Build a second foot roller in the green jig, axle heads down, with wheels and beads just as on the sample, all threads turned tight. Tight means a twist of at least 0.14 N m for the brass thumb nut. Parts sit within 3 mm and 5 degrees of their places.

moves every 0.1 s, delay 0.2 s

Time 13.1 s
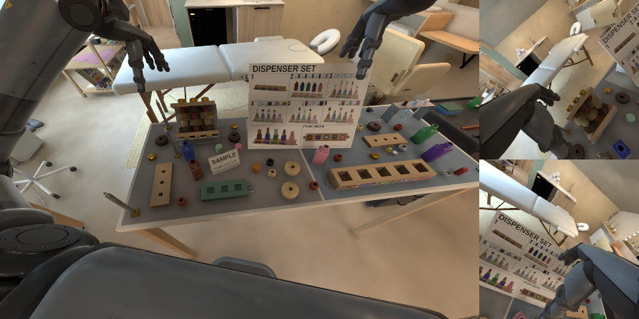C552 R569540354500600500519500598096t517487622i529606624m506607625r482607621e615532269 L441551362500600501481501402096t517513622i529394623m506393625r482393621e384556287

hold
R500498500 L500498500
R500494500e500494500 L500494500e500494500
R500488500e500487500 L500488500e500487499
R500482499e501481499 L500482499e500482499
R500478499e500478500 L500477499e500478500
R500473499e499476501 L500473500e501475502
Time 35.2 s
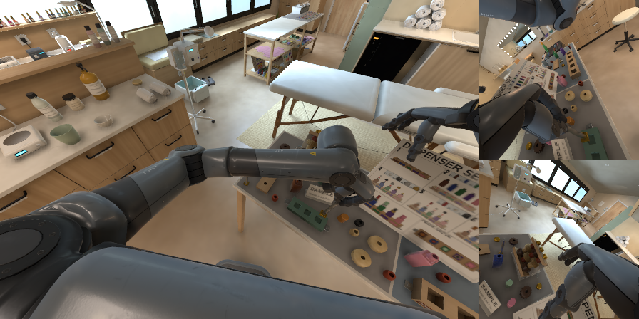C552 R616583330500600500510500600096t517487622i529606623m506607625r482607621e620583230 L578615298502600500406501535000t517465624i523453623m506446626r487453621e467585311

L500515500
L500508500
hold
hold
hold
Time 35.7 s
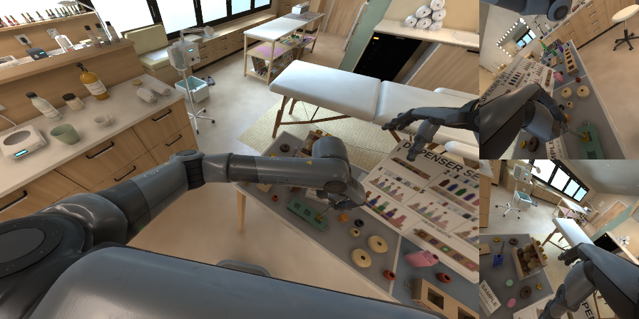C552 R616583330500600500510500600096t517487622i529606623m506607625r482607621e620583230 L578622299502600500406501535000t517465624i523453623m506446626r487453621e467587310

hold
hold
hold
hold
hold
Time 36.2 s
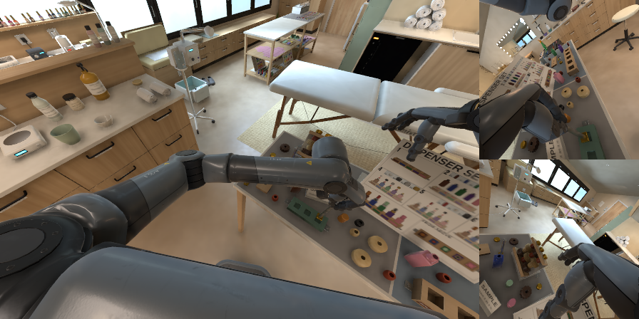C552 R616583330500600500510500600096t517487622i529606623m506607625r482607621e620583230 L578622299502600500406501535000t517465624i523454623m506446626r487453621e467587310

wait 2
L499501498501501499500
L498504497501503498500
L496508496501504496500
L496510495501504495500
L497509497501503496500
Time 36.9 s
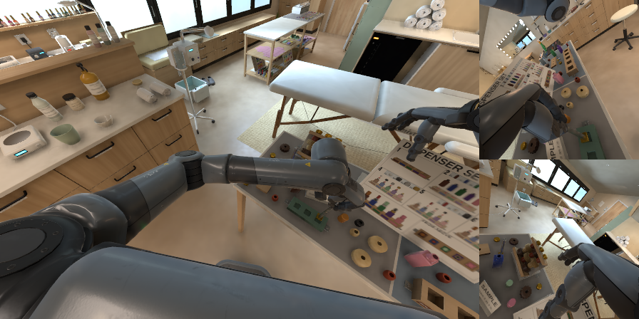C552 R616583330500600500510500600096t517487622i529606623m506607625r482607621e620583230 L577624298504600501408503538000t517465624i523454623m506446626r487453621e465589309

L499508499
L500507500
L500506499
L500504499
L499502500t500489497
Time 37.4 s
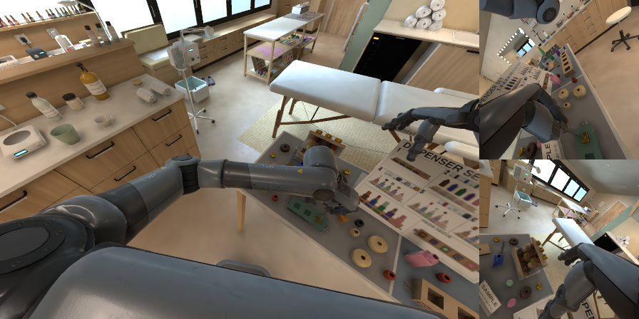C552 R616583330500600500510500600096t517487622i529606623m506607625r482607621e620583230 L576629297508600502409507541000t517465624i523454623m506446626r487453621e463591308

L499501500
hold
hold
Lt500495498m500506497
Lt499500500i500501500m500501500
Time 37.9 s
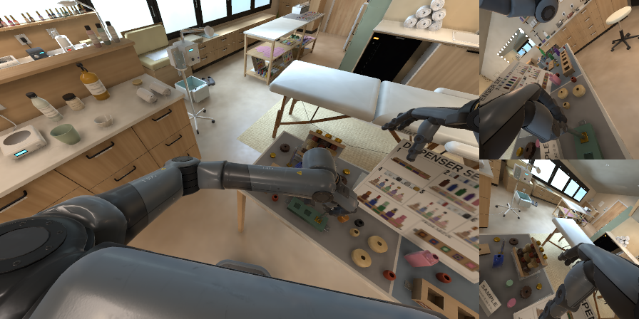C552 R616583330500600500510500600096t517487622i529606623m506607625r482607621e620583230 L576630297509600502409507541000t517465624i523453623m506446626r487453621e463592308

Lt500501500i500499500m500499500r500499500
Lt500501500i500498500m500498500r500498500
Lt500502500i500497500m500498500r500497500
Lt500503499i500496500m500497499r500496500
Lt500508499i501486501m500491498r499486501
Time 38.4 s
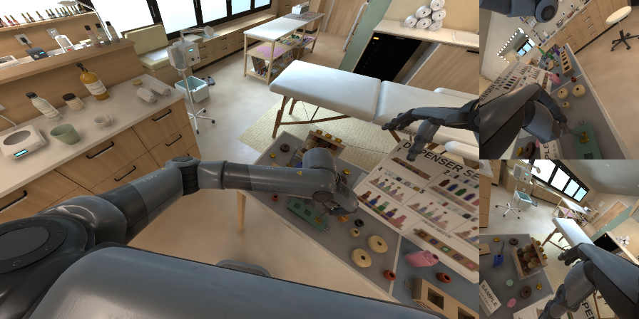C552 R616583330500600500510500600096t517487622i529606623m506607625r482607621e620583230 L576630297508600502409507541004t517468624i524452623m506443626r487451621e463592308

Lt500509500i502483502m500488499r498483500
Lt500505500i501485501m500491499
L500500500t500501500i501492501m500496500r499492499
Li500496500
hold
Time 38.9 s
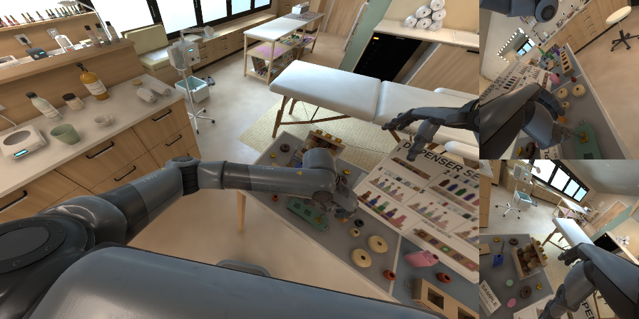C552 R616583330500600500510500600096t517487622i529606623m506607625r482607621e620583230 L576630297508600502409507541026t517475623i525433624m506432625r486433621e463592308

L500495500
L500487500
L499476501t500503500i500497500m500497500r500497500
L497465502500499500500
L487464508500495500500
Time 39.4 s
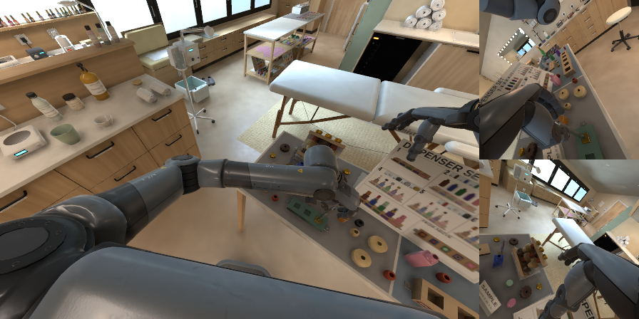C552 R616583330500600500510500600096t517487622i529606623m506607625r482607621e620583230 L576624297509600502409507541027t517475623i525432624m506431625r485431621e463590309

L471472518500490501500
L460479526499487502500
L456482528499486502500
L456484529499486502500
L457487528499486502500
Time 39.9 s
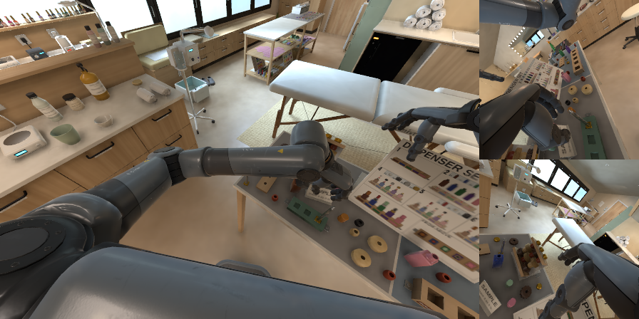C552 R616583330500600500510500600096t517487622i529606623m506607625r482607621e620583230 L558608309506600503402505521032t517478623i526429624m506429625r485429621e449587313

L457491528499485502500
L456494529499485502500
L455499529498485502500
L456504529498486501500
L456508529499486501500
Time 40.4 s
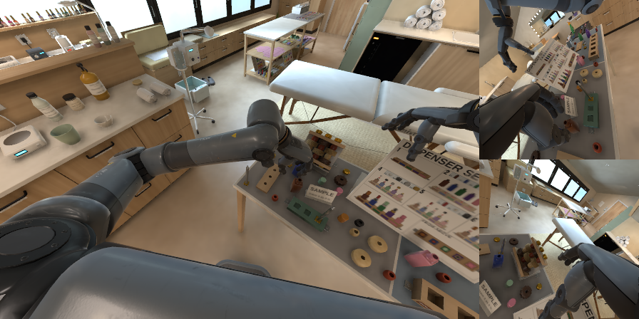C552 R616583330500600500510500600096t517487622i529606623m506607625r482607621e620583230 L534605325503600502400503493032t517478623i526429624m506429625r485429621e427587310

L455510529499485502500
L456513528499485502500
L456514528499485501500
L464516523499488501500
L479521514499493501500
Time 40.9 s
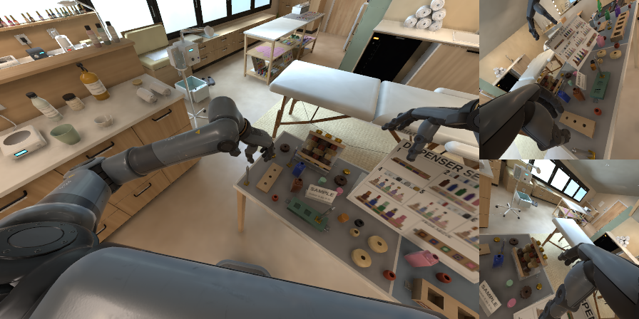C552 R616583330500600500510500600096t517487622i529606623m506607625r482607621e620583230 L510611341501600501406502465032t517478623i526429624m506429625r485429621e407586300

L492518506
L498509501
L500502500
hold
hold
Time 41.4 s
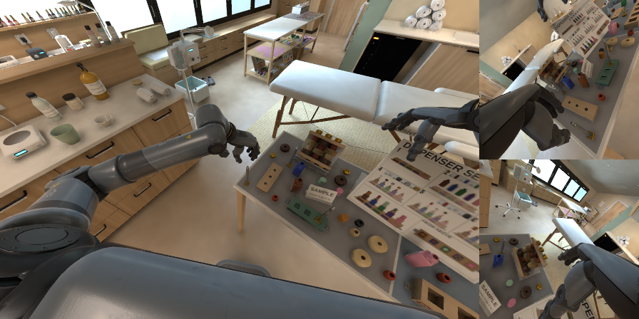C552 R616583330500600500510500600096t517487622i529606623m506607625r482607621e620583230 L506617343501600500408501462032t517478623i526429624m506429625r485429621e404587297

hold
hold
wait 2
L503507497
L505514495
L504521495
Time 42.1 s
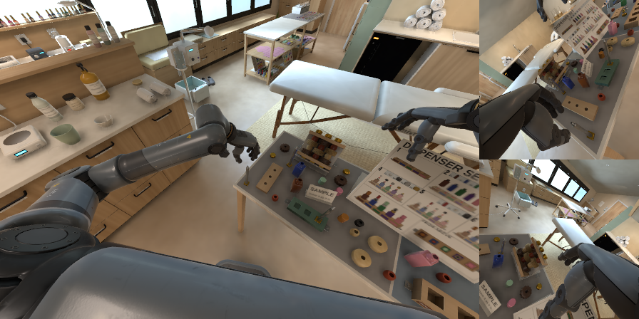C552 R616583330500600500510500600096t517487622i529606623m506607625r482607621e620583230 L506617343501600500408501462032t517478623i526429624m506429625r485429621e404588296

L503525496
L501526497
L500525499
L500519499
L500511500
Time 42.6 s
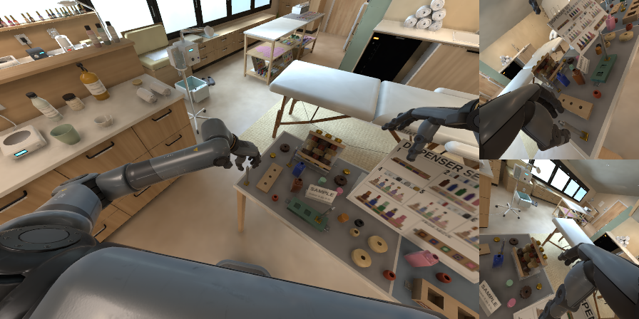C552 R616583330500600500510500600096t517487622i529606623m506607625r482607621e620583230 L508630341501600500408500462032t517478623i526429624m506429625r485429621e405593293

L500505500
hold
hold
Lt500497501i500501501m500503500r500503500
Lt500495500i500503500m500505500r500505500
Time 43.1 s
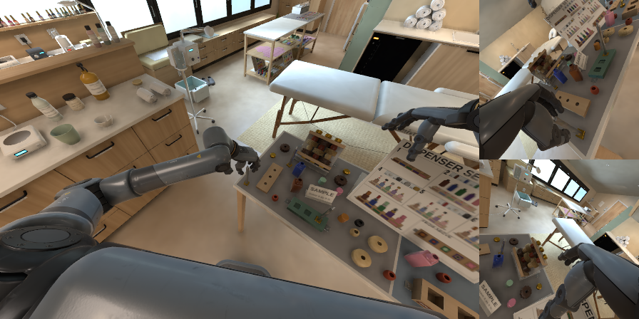C552 R616583330500600500510500600096t517487622i529606623m506607625r482607621e620583230 L508634341501600500408501462032t517477623i526429624m506429625r485429621e406594292

Li500504500m500505500
Lt500495500i499505500m500505500r500505500
Li500504500m500505500r500505500
Lt500497500i500504500m500505500r500505500
Lt500496500i500505500m500505500r500505500
Lt500495500i500505500m500505500r500505500
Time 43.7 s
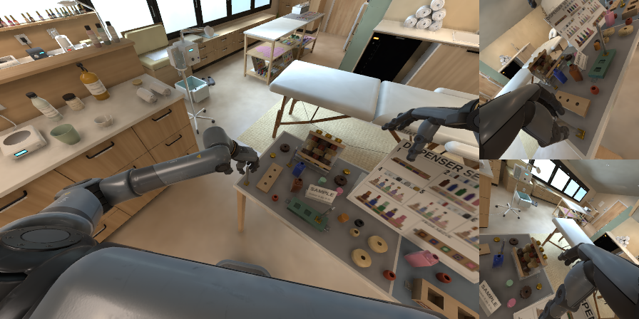C552 R616583330500600500510500600096t517487622i529606623m506607625r482607621e620583230 L508634341501600500408501462018t517471624i525435625m506437625r486437621e406594292

Li500505500m500505500r500505500
Lt500496500i500505500m500506500r500505500
Lt500495500i500505500m500506500r500505500
Lt499499500i500505500m500501500r500505500
Lt499500500i499506500m500500499
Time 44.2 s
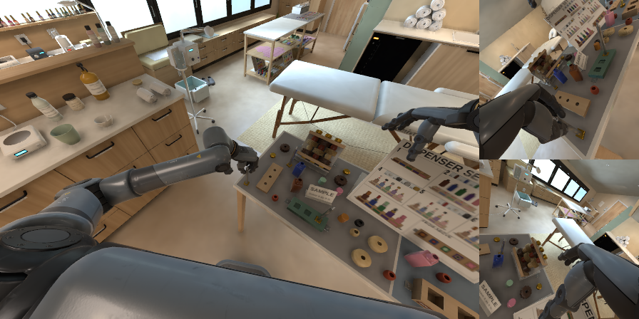C552 R616583330500600500510500600096t517487622i529606623m506607625r482607621e620583230 L508634341501600500408501462007t517466624i524442625m506444625r487444621e406594292

Lt500496499i500501500m500503499r500505500
Lt501491497i500502498m500505498
Lt501492498i500500499m500504499
Li500501499
Li500502499
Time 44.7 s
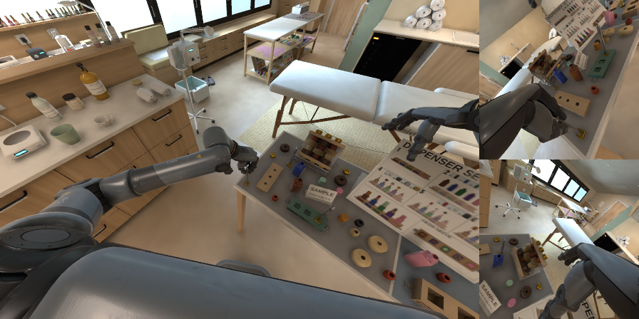C552 R616583330500600500510500600096t517487622i529606623m506607625r482607621e620583230 L508634341501600500408501462004t517465624i524445625m506445625r487451621e406594292

Lt500495499
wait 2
L500492500t501491497i500504499m500505498
L501482499t501490497
L507473496t501489497i500505499
L515468492500501500500t501491497m500506497
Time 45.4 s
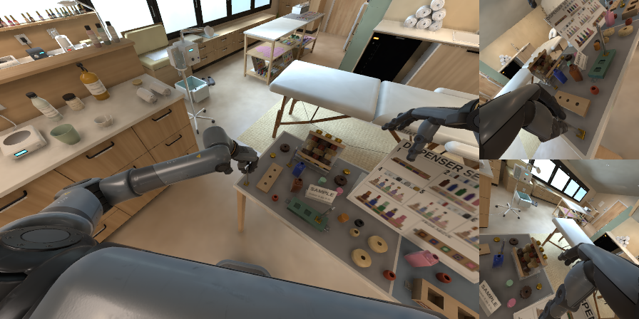C552 R616583330500600500510500600096t517487622i529606623m506607625r482607621e620583230 L508631341501600500408501462003t517464624i524445625m506444626r487451621e405593293

L527471485500503500500t501490497i500505498
L537477479500504500500t501489496i500506497m500507497
L541480476500504500500t501487496
L542483475500504500500
L542487475500505500500
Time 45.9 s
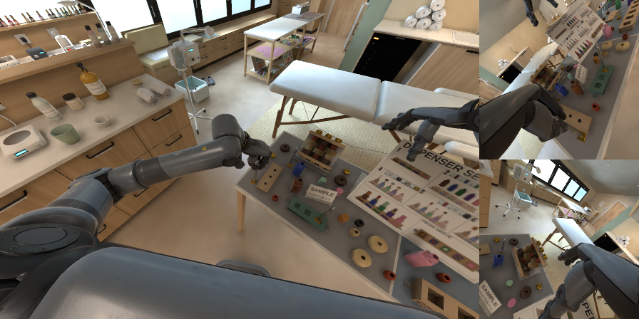C552 R616583330500600500510500600096t517487622i529606623m506607625r482607621e620583230 L522618333501600500406501466002t517463624i524445624m506445626r487451621e417592302

L541491475500505500500
L541497475500504499500
L542502474500504499500
L542508474501504500500
L542512475501504500500
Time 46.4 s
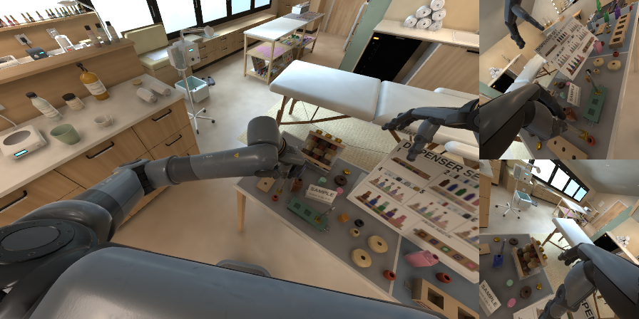C552 R616583330500600500510500600096t517487622i529606623m506607625r482607621e620583230 L545614319500600500403500474002t517463624i524445624m506444626r487451621e437594308

L542514475500505499500
L538515476500505499500
L525518484
L511520493500501499500
L502514498m500508496
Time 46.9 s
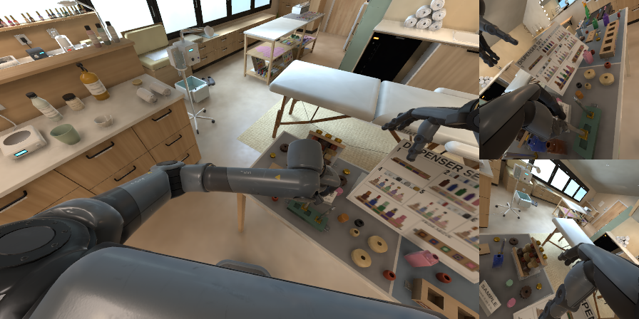C552 R616583330500600500510500600096t517487622i529606623m506607625r482607621e620583230 L566621306500600500402500482002t518463624i524445624m506444626r487451621e455596306

hold
hold
L500499500
hold
hold
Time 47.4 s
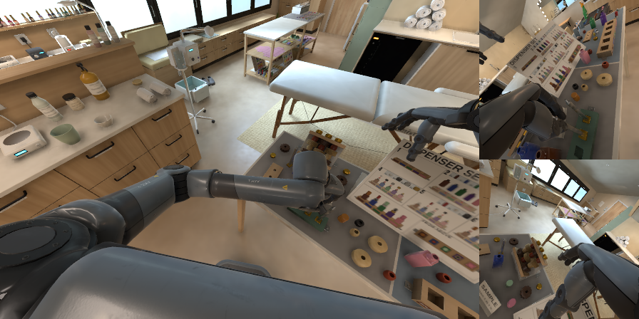C552 R616583330500600500510500600096t517487622i529606623m506607625r482607621e620583230 L568626305501600500402501482002t517463624i524445624m506444626r487451621e456597305

hold
hold
hold
hold
hold
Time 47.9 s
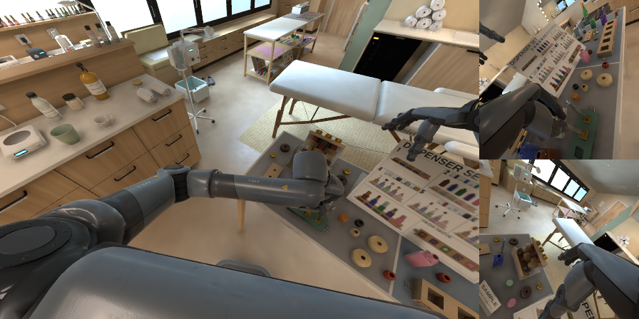C552 R616583330500600500510500600096t517487622i529606623m506607625r482607621e620583230 L568626305501600500402501482002t517463624i524445624m506445626r487451621e456597305

L500501500501501499500
L499502499503501498500
L498504499504502497500
L499505499504503496500
L499506499503502497500
